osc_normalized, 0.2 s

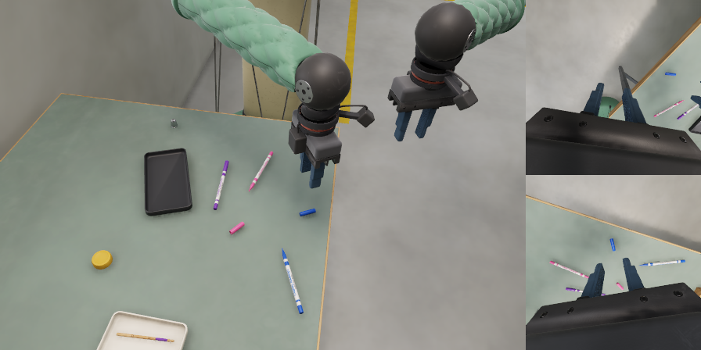R 867 344 126, 0 0 -100, 81 58 0, 34. L 748 513 177, 0 0 -100, 48 -88 0, 34. Camera 1424 411 702, -66 -19 -72, -28 96 0

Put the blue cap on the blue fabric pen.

[-0.007, -0.001, -0.109, 0.000, 0.000, 0.000, 0.38, -0.003, 0.000, -0.110, 0.000, 0.000, 0.000, 0.38]
